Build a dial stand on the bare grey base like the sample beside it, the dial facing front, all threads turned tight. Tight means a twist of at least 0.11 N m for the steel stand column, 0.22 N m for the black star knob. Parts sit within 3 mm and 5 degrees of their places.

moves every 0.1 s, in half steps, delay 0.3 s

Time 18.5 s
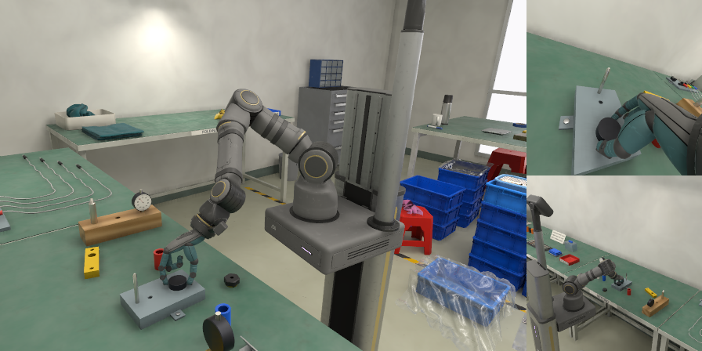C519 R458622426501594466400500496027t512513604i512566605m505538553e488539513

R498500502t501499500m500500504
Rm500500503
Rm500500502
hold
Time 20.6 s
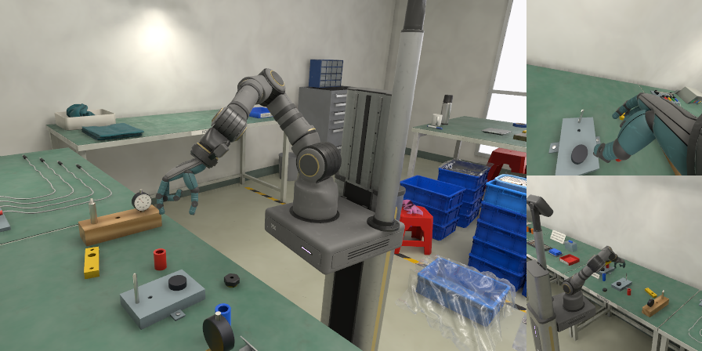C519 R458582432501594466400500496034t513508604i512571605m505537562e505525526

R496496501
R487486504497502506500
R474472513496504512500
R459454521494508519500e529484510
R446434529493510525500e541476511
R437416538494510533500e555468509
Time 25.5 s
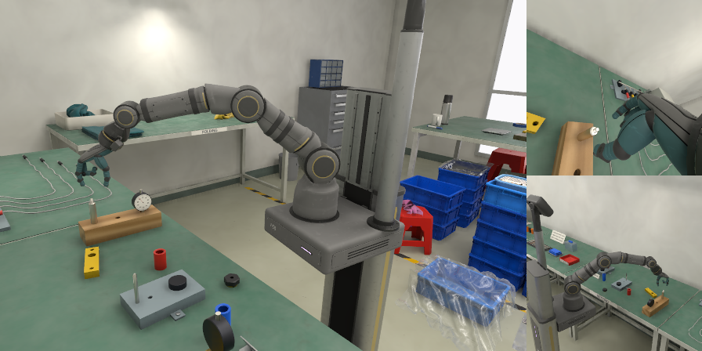C519 R387591489500600501400500498034t513508604i512571605m505537562e491535498

hold
R500518500t500503500i500498500
R500536500t500509500i500492500
R500554500t500513500i500488500
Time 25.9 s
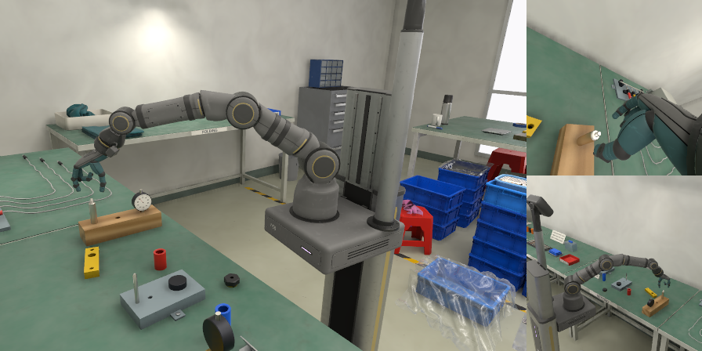C519 R385593488500600500400500498034t513507604i512571605m505537562e489538498

R500560500t500502500i500498500
R500554500t500506499i501494499m500500499
R500544500t500502500i500496500m499500500
R502528500
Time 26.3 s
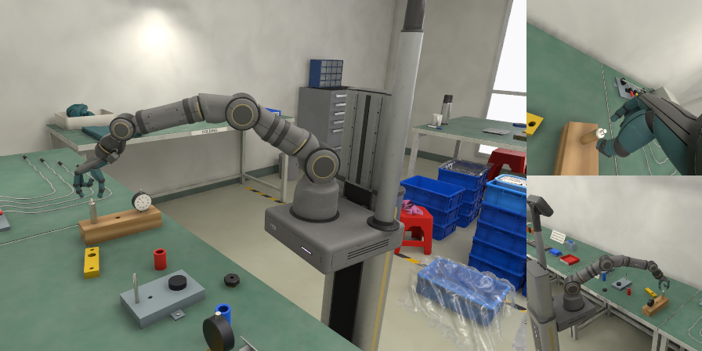C519 R385599488500600500400500498021t513517604i512562605m505537562e488539498

Rt500500501i500500501m500500501
Rt500505500i500495499m501500500
R500500500t500501500i500499500
Rt500501500
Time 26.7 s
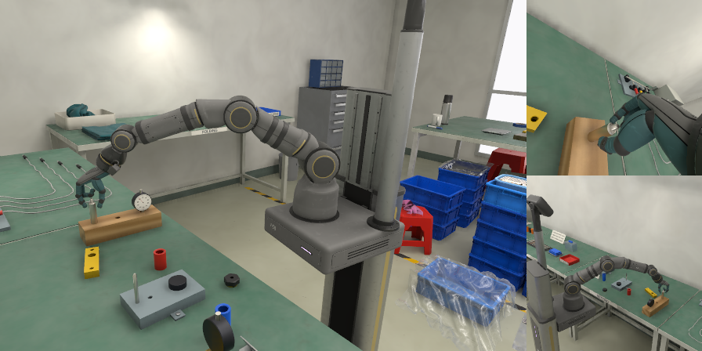C519 R385606488500600500400500498017t513519604i513559605m505537562e487541498

Ri500501500
Rt500504500i500494500m499500501
Rt500505500i500494500
Rt500505500i500495500
Rt500504500i501494500
Rt500504500i500499500
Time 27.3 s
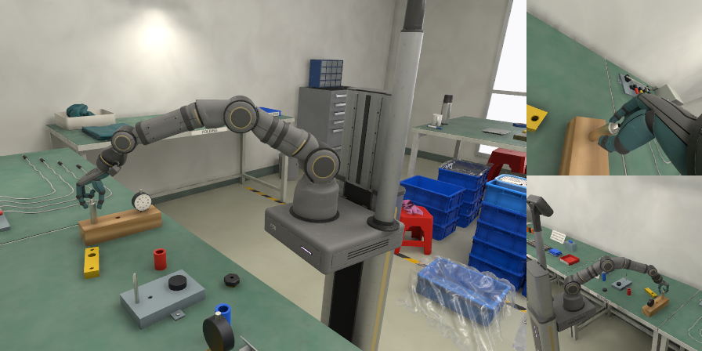C519 R385606488500600500400500498013t513521605i513557605m506537562e487541498

Rt500504499i501495498m500500499
Rt500509497i501490496m500500497
Rt501513496i502486495
R500484498t501513496m500500497
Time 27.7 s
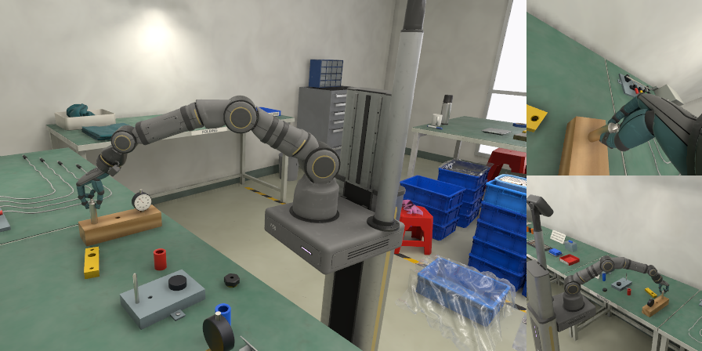C519 R385606488500600500400500498007t513525605i513552606m505537563e487541498

R502458496t501513496i502487496m500500497
R519442478
R543442449500504500500m500500497
R569458420500508500500
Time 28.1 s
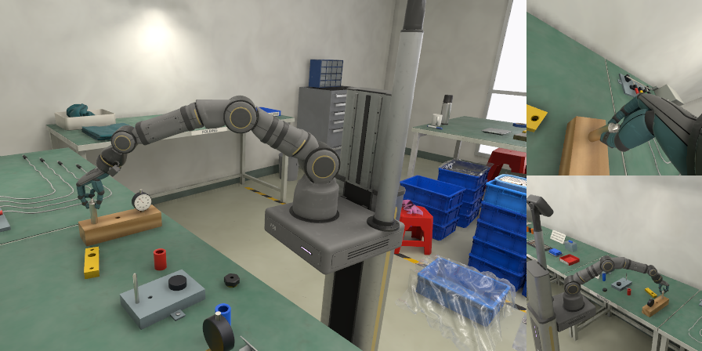C519 R385606488500600500400500498006t513526604i513551605m505537560e487541498

R584472398498510500500
R591484391498510500500m500500498
R595488389500510500500
R595492389500510500500
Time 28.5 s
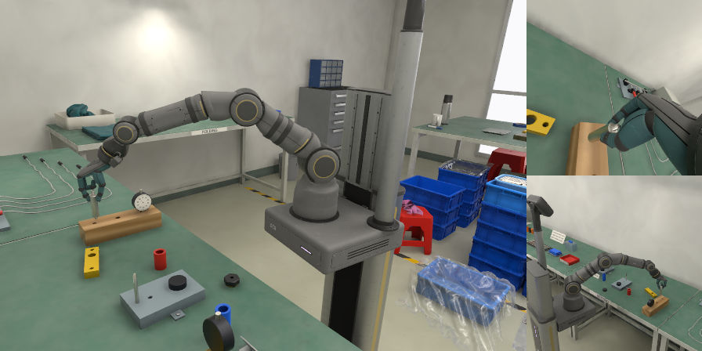C519 R390598482500600500400500499006t513526604i513551605m505537557e492534495

R595496389500512500500m500500498
R595500389500512500500
R595504389500512498500
R595508389500510498500
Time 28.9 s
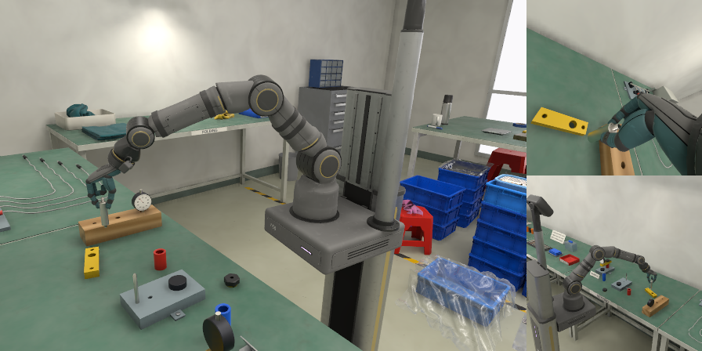C519 R404596465500600500400500505006t513526604i513551605m505537555e503526485

R593512389500510498500
R593516389500510500500
R591518389500512500500
R590520395500512500500
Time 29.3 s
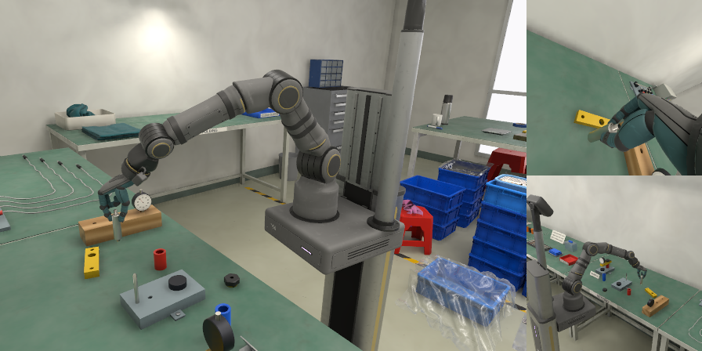C519 R419596447500600500401500511006t513526604i513551605m505537553e513523477

R583518402500510500500
R574520413500508500500
R562522425500506500500
R547530446498506498500
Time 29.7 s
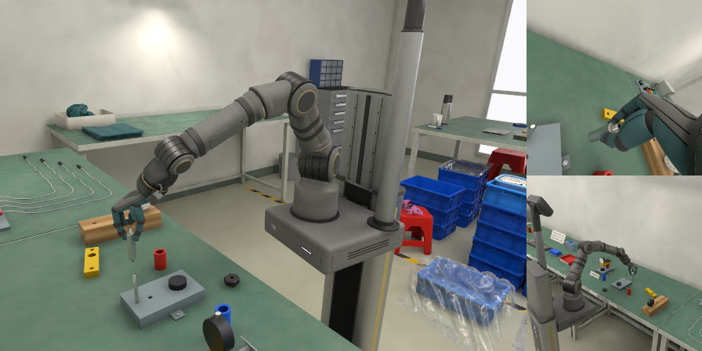C519 R433599430500600500401500517006t513526604i513551605m505537553e521524469

R528538467
R514536486
R502526496500500500500
hold
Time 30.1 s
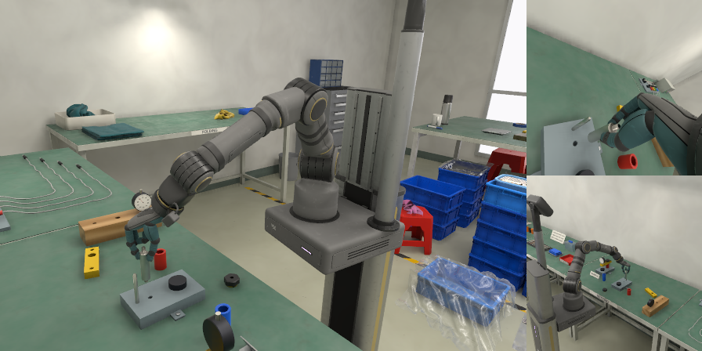C519 R444603417500600500402500521006t513526604i513551605m505537553e525527463

hold
hold
R500498502
hold
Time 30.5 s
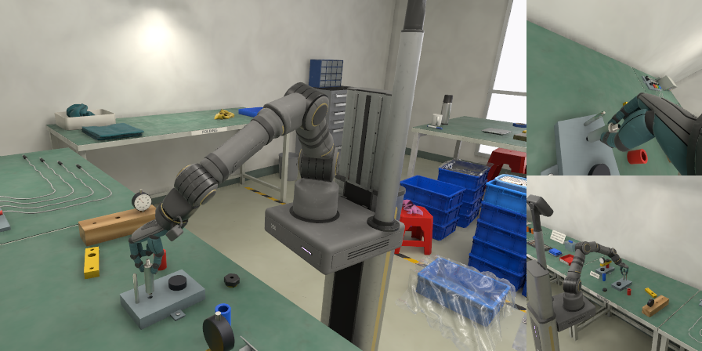C519 R446608415500600500402500522006t513526604i513551605m505537553e526529460

R500500502
R498502504t502514496m500501499
R498506504
R498506504
R500506502
R500506502
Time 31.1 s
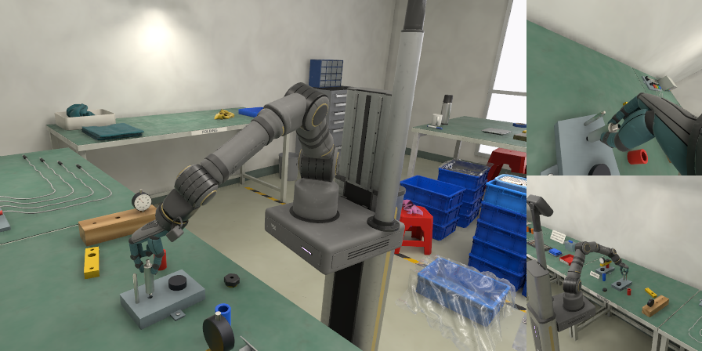C519 R446608415500600500402500522006t513526604i513551605m505537553e526529460

R500506502
R500506502
R498504502
hold
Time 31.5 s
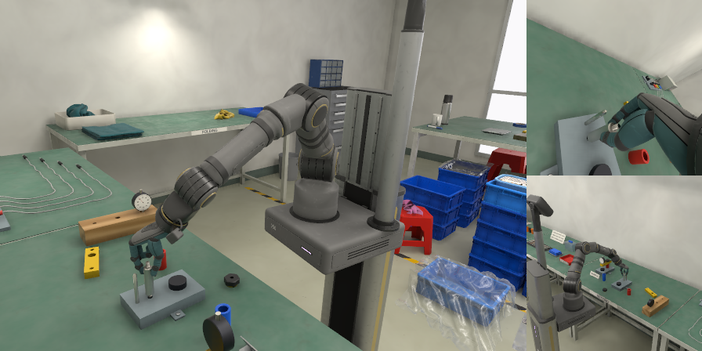C519 R446609415500600500402500522006t513526604i513551605m505538552e526529460

R498500502
hold
hold
Rt500507498i501493498m500500501
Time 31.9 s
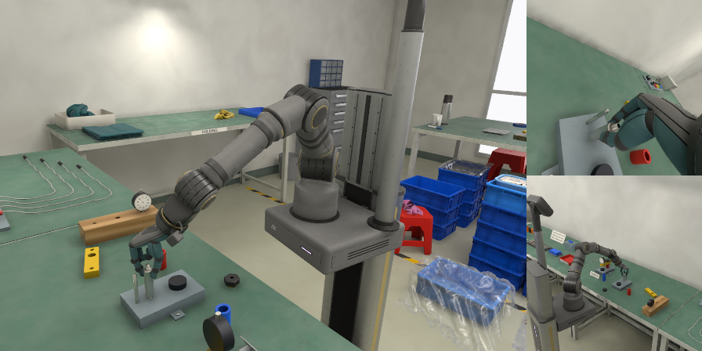C519 R446610415500600500402500522006t514526605i513551605m505538552e525530460

Rt500496500i500504500m500500502
Rt499495500i501505500
Rt495497500i505503500m500500502
Rt490501500i509500500m500500502
Rt489505500i511496500
Rt492506500i507494500m500500502
Rt500509500i501492499
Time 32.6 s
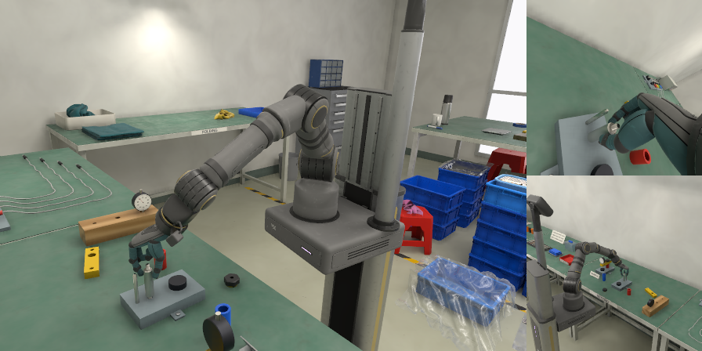C519 R446610416500600500402500522012t512522605i515555605m505538554e525530460

Rt507512499i495487497
Rt511514497i493485495
Rt512509498i494490496
Rt512509498
